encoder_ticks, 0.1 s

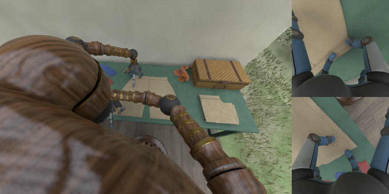R joints -45 62 -89 68 63 -81 -6, 194 455 820, 0 0 -100, -52 85 -1, 55, tips 0 -37 179, 146 0 157, 0 37 179, -146 0 157. L joints 72 82 -120 87 83 -60 -39, 604 573 820, 0 0 -100, -53 85 0, 55, tips 0 37 179, 146 0 158, 0 -37 178, -145 0 158. Torso joints 415. Base. Head 37 60. Camera 87 45 1643, 40 30 -87, 60 -80 0
1531,2757,1039,2822,2770,1123,1975,55,0,-37,179,146,0,157,0,37,179,-146,0,157,2866,2986,688,3041,2987,1363,1606,55,0,37,179,146,0,158,0,-37,178,-145,0,158,415,0,0,2048,2470,2732

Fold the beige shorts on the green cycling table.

1533,2755,1038,2820,2769,1125,1973,44,0,-32,178,146,0,158,0,31,179,-146,0,157,2865,2983,687,3039,2986,1364,1606,46,0,32,179,146,0,158,0,-33,179,-146,0,158,415,0,0,2048,2470,2732
